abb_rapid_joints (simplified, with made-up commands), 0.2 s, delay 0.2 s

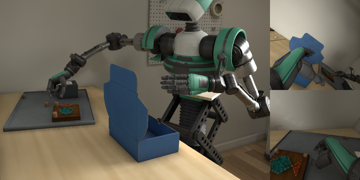R joints 53 90 -59 105 58 -33 87, 554 -435 69, 38 43 -82, 75 -67 0, 19, tips 15 23 124, 15 71 126, 6 43 74, -10 40 66, -21 39 60. L joints -13 22 15 143 80 -43 35, 407 124 211, 20 -97 -15, -96 -16 -22, 96, tips 15 12 123, 21 -106 124, 4 -106 125, -13 -107 122, -28 -104 102. Torso joints 231. Base. Camera 1221 654 430, -73 -63 -26, -66 75 1
T_ROB_R: MoveAbsJ [52.6,89.8,-58.7,104.8,57.6,-32.7,87.3], v10, fine, tool0;
T_ROB_R: g_MoveTo 19.0;
T_ROB_R: Set_thumb [14.7,23.2,124.4];
T_ROB_R: Set_index [15.1,71.2,125.6];
T_ROB_R: Set_middle [6.4,43.3,73.8];
T_ROB_R: Set_ring [-9.9,40.1,66.4];
T_ROB_R: Set_little [-21.0,38.8,59.7];
T_ROB_L: MoveAbsJ [-12.6,22.5,14.7,142.9,80.4,-43.4,34.5], v10, fine, tool0;
T_ROB_L: g_MoveTo 96.0;
T_ROB_L: Set_thumb [15.0,11.9,123.1];
T_ROB_L: Set_index [21.1,-105.6,124.2];
T_ROB_L: Set_middle [4.0,-106.2,125.3];
T_ROB_L: Set_ring [-12.6,-106.9,121.5];
T_ROB_L: Set_little [-28.1,-104.4,102.2];
Set_torso [231.0];
Set_base [0.0,0.0,0.0];

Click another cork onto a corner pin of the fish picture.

T_ROB_R: MoveAbsJ [51.9,89.0,-58.3,108.8,39.7,-46.4,114.9], v80, fine, tool0;
T_ROB_R: Set_thumb [14.8,22.9,124.4];
T_ROB_R: Set_index [15.0,71.0,125.7];
T_ROB_R: Set_middle [6.3,43.3,74.0];
T_ROB_R: Set_ring [-9.9,40.1,66.3];
T_ROB_R: Set_little [-20.6,38.7,59.8];
T_ROB_L: MoveAbsJ [-12.6,22.4,14.6,142.8,80.4,-43.3,34.5], v10, fine, tool0;
